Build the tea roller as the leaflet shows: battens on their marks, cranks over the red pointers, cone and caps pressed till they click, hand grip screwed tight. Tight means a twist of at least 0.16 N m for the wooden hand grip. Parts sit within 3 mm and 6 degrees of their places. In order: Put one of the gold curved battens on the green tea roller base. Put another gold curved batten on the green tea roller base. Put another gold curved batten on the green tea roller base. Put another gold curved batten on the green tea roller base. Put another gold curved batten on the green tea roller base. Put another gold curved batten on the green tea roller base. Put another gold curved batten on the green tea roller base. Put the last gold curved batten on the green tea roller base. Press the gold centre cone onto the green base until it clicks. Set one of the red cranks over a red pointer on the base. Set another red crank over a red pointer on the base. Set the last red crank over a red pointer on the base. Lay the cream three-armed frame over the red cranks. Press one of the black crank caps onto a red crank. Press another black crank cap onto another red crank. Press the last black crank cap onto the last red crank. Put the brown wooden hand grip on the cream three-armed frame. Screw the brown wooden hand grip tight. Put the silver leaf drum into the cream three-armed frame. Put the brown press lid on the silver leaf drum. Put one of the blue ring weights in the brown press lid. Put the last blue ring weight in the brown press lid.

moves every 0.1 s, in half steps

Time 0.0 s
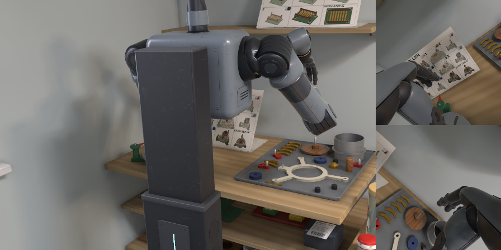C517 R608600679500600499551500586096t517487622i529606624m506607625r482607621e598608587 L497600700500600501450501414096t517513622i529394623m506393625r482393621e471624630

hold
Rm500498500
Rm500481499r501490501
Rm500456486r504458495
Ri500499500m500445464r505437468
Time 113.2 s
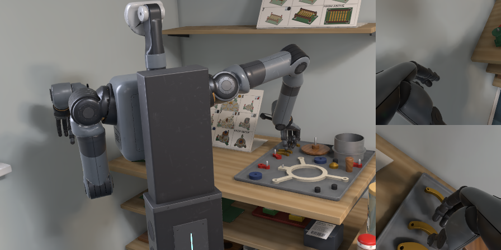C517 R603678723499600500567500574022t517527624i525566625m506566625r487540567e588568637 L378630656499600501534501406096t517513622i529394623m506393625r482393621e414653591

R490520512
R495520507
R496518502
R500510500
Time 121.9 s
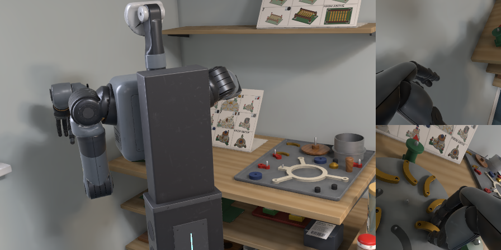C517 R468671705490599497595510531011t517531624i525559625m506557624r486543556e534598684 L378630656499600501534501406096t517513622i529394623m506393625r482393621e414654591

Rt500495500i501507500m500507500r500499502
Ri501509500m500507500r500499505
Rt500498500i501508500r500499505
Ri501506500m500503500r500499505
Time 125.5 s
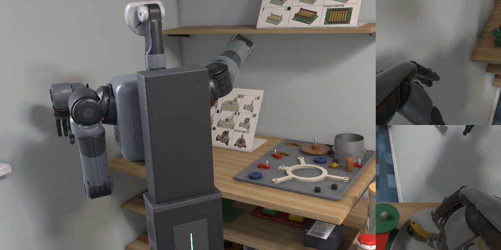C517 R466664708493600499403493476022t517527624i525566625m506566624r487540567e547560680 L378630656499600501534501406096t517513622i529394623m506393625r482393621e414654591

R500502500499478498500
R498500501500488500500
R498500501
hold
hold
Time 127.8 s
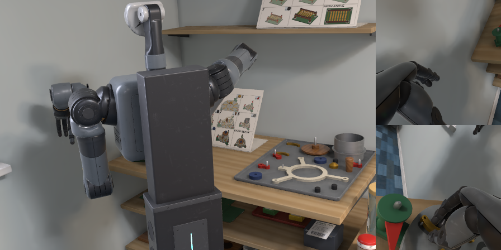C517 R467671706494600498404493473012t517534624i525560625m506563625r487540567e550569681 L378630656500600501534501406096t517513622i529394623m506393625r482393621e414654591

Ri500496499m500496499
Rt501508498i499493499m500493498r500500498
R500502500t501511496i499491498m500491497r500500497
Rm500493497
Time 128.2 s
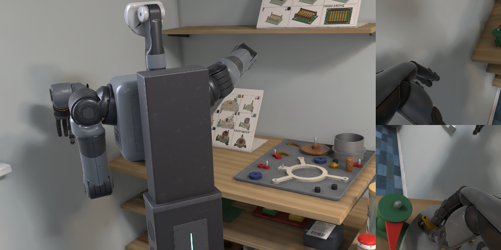C517 R467671706493600498404493473009t517535624i525559625m506562625r487540565e550569681 L378630656499600501534501406096t517513622i529394623m506393625r482393621e414654591

Rr500500497
Rr500500497
hold
Rr500500497
hold
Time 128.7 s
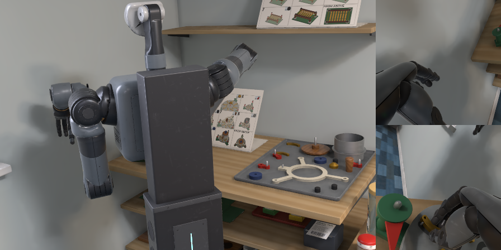C517 R467671706493600498404493473009t517535624i525559625m506561625r487540561e550569681 L378630656500600501534501406096t517513622i529394623m506393625r482393621e414654591

R503488501
R503474501500496500500r500501498
R502472499500482500500
R502482499500472500500r500501498e489502505
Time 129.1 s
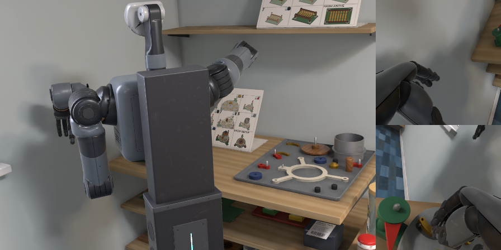C517 R468667706493600498406493468000t517543621i524554623m506556622r487541558e550567680 L378630656499600501534501406096t517513622i529394623m506393625r482393621e414654591

R500494500500472500500t501504499r500501499
R500502500498480501500t500497502i500499501m500499502r500499509
R500502500498490501500
R500500500500496500500t500499502i500497501m500499502
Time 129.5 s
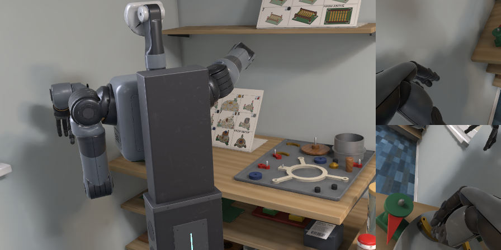C517 R468667706494600496412493454000t517541623i524554625m506555624r487540564e547568682 L378630656499600501534501406096t517513622i529394623m506393625r482393621e414654591

Rt500502501i500497500m500496501
Rt500501500m500499500
R500500500500502500500t500504499i500497499m500498499r500500499
R500500500501506497500t500500499i500501499m500503499
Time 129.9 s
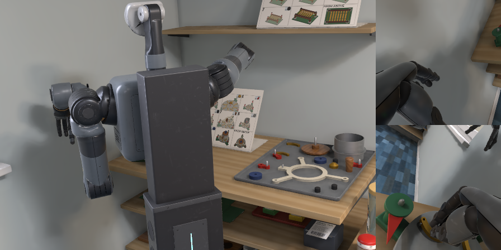C517 R468667706494600496412493454000t517541624i524553625m506553624r487541566e547568682 L378630656499600501534501406096t517513622i529394623m506393625r482393621e414654591

R497500499503508496500t500492500i501511501m500509500r500499500
R496500497502510499500t500486501i501512501m500513501r500500501
R497502499500514500500t500487501i501511500r500500501
R498504501500516500500t500492500
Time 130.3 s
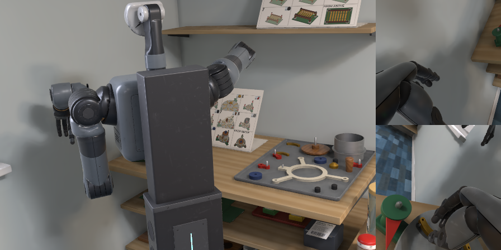C517 R467667706495600498408495461018t517530624i525564625m506564625r487540567e548568681 L378630656500600501534501406096t517513622i529394623m506393625r482393621e414654591

R497504499500516500500m500502500
R497504499500514500500
R497506499500512500500
R498512501502510499500
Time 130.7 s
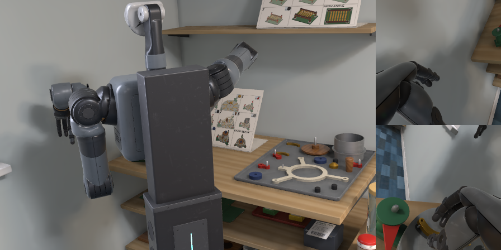C517 R467668706495600498404494471023t517527624i525566625m506566625r487540567e550568681 L378630656499600501534501406096t517513622i529394623m506393625r482393621e414654591

R498516501
R499516498500502500500
R500516500
hold
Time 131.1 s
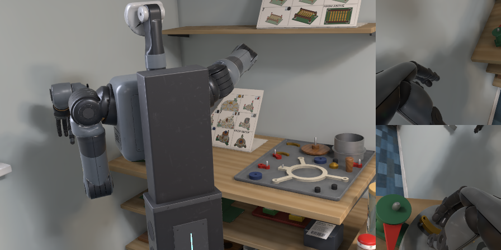C517 R466671706495600499404495474023t517527624i525566625m506566625r487540567e550570681 L378630656499600501534501406096t517513622i529394623m506393625r482393621e414654591

hold
hold
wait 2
R502504499t500503500i500497500m500497500
Rt500505500i500495500m500495500
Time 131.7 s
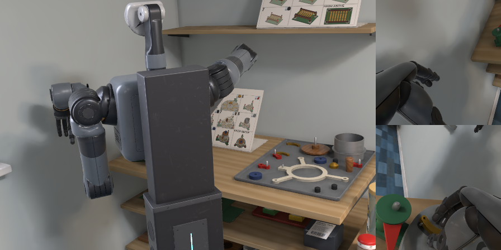C517 R466671706495600499404495474022t517527623i525566625m506566625r487540567e550570681 L378630656499600501534501406096t517513622i529394623m506393625r482393621e414654591

Ri499495500m500495500
Rt500505500i499494500m500494500
Rt500505500i499494500m500494500
Rt500505500i499494500m500500499
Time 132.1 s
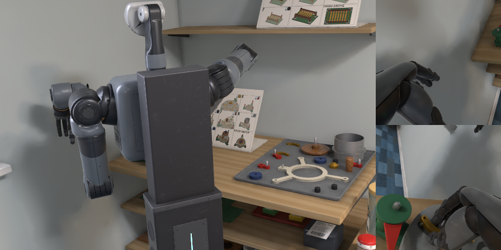C517 R466671706495600499404495474012t517531624i525559625m506561626r487540567e550570681 L378630656499600501534501406096t517513622i529394623m506393625r482393621e414654591

Rt500503500i499494500
Rt500505499i500498499m500496499
Rt501509497i500496497m500493498r500500498
Rt501513496i500494497m500491498r500500497
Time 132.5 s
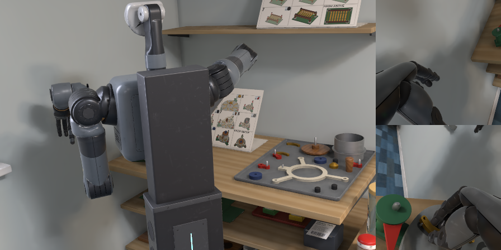C517 R466671706495600499404495474010t517532624i524557625m506560625r487540566e550570681 L378630656499600501534501406096t517513622i529394623m506393625r482393621e414654591

Rm500493497
Rr500500497
Rr500500497
hold
Rr500500497
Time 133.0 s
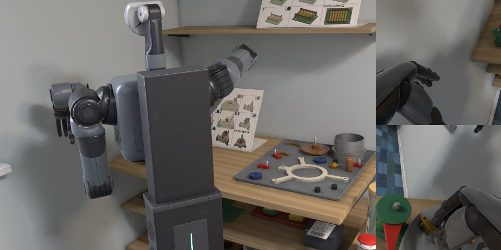C517 R466671706495600499404495474009t517533624i524557625m506559625r487540561e550570681 L378630656499600501534501406096t517513622i529394623m506393625r482393621e414654591

hold
hold
R503500501r500501497
R503496501
R501492502
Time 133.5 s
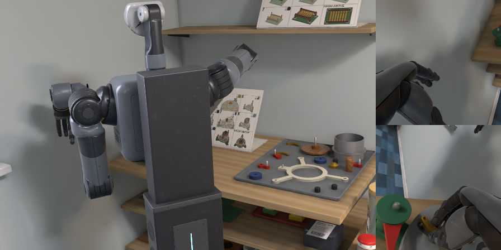C517 R466671706495600499404495474009t516533624i524557625m506559625r487541557e550570681 L378630656500600501534501406096t517513622i529394623m506393625r482393621e414654591

R500490500
R502488499t502512496m500493497r500502499
R502488499
R500486500
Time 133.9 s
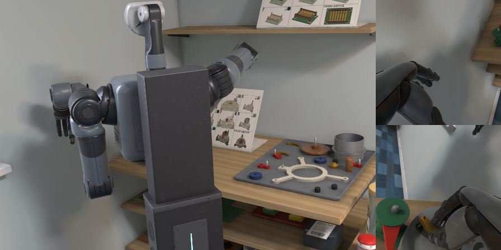C517 R467669706495600499404495474009t517533623i524557625m506559625r486543556e551568680 L378630656499600501534501406096t517513622i529394623m506393625r482393621e414654591

R500486500
R500490500
hold
hold
hold
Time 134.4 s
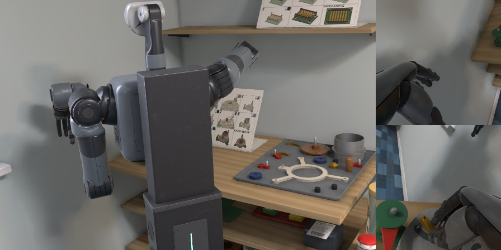C517 R467667706495600499404495474009t517533623i524557625m506559625r486543556e551567680 L378630656499600501534501406096t517513622i529394623m506393625r482393621e414654591

R500500500500492500500
R501502502500482500500
R501502502500478500500
R501502502500480500500
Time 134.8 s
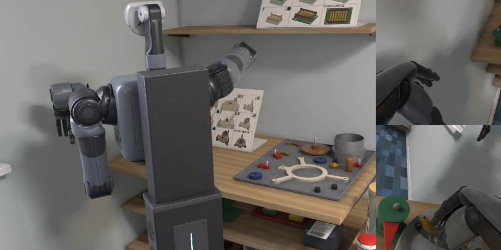C517 R467667706495600498407495463009t517533623i524557625m506559625r486543556e549568681 L378630656499600501534501406096t517513622i529394623m506393625r482393621e414654591

R501500502500480500500
R503502501498480501500
R501506502500488500500
R500512500500496500500
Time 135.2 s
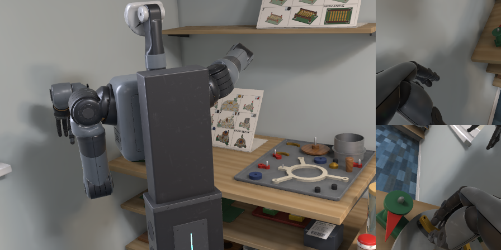C517 R467668706495600498413495452009t517533623i524557625m506559625r486543556e546569682 L378630656499600501534501406096t517513622i529394623m506393625r482393621e414654591

R503510501
R504506500
R502502499
R500502496
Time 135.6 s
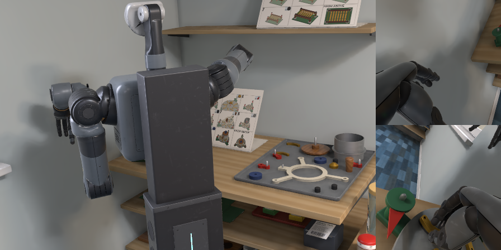C517 R467670706495600497413494452009t517533623i524557625m506559625r486543556e546570683 L378630656499600501534501406096t517513622i529394623m506393625r482393621e414654591

R496502497
R496502500
R496500502t500511497m500493497
R499500503
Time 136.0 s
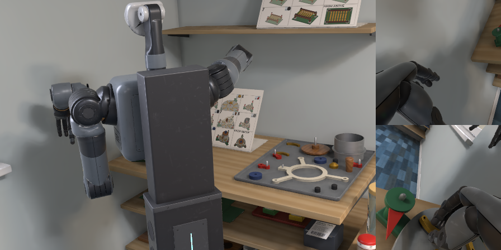C517 R467670706495600497413495452007t517534623i524556625m506557624r486543556e545570683 L378630656499600501534501406096t517513622i529394623m506393625r482393621e414654591

R501502502
R502508499t500507499i500499500m500496499r500499501
R502510499
R502514499t500506498i500501500m500497499r500499503
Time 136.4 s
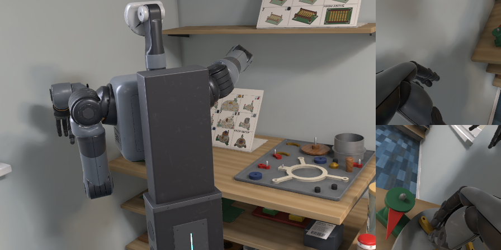C517 R467670706495600497413494452006t516533624i524554624m506556624r486542557e546571683 L378630656499600501534501406096t517513622i529394623m506393625r482393621e414654591

hold
Rt501509497i500499500m500497499r500499503
hold
hold
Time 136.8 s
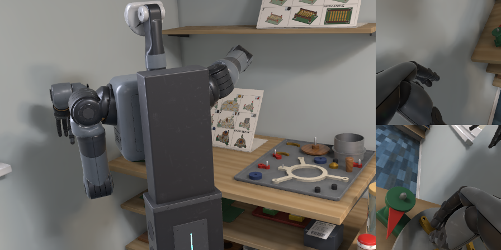C517 R467671706495600498413494452005t516533623i524553624m506556623r487541560e545571683 L378630656499600501534501406096t517513622i529394623m506393625r482393621e414654591

R503504501
R505500502
R504500498t501507499
R500502496t501504499i500498499m500496499
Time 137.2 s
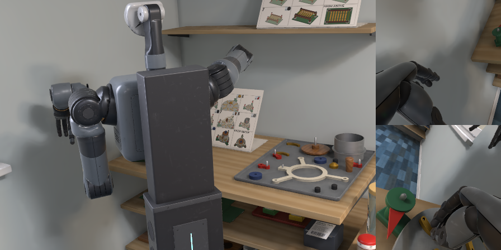C517 R467670706495600497413495452000t516539622i524553624m506556624r487541560e546570683 L378630656500600501534501406096t517513622i529394623m506393625r482393621e414654591

R495504496t501504499i500498499m500496499
R495504498i500498499r500501499
R496504502t501507498i500498499m500496498r500501498
R498504505
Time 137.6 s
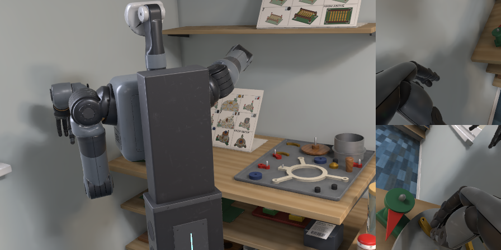C517 R467670706495600497413495452000t517538622i524552623m506555624r487542559e545570683 L378630656499600501534501406096t517513622i529394623m506393625r482393621e414654591

R503506505t501508498i500498500m500495498r500500498
R506506504
R503510501i500497499r500501498
R499514498
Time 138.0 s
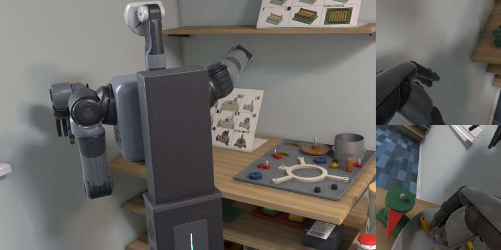C517 R467670706495600498413494452000t517539623i524552624m506556625r486543557e546571683 L378630656499600501534501406096t517513622i529394623m506393625r482393621e414654591

hold
hold
hold
R500504500
R500494500
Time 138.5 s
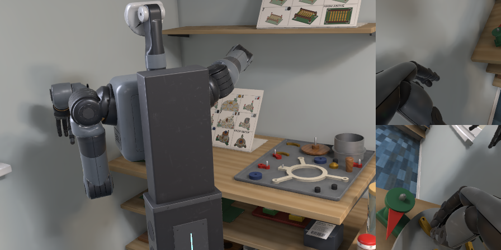C517 R467670706495600498413495452000t517539623i524552624m506555625r486543556e546570683 L378630656499600501534501406096t517513622i529394623m506393625r482393621e414654591

R500490500
R500490500
R500490500
R500490500
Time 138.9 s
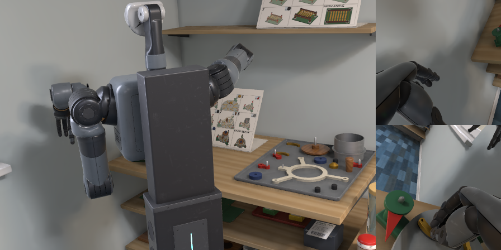C517 R467668706495600497413495452000t517539623i524551623m506555625r486543556e546569682 L378630656499600501534501406096t517513622i529394623m506393625r482393621e414654591

R498494501
hold
R498498501
hold
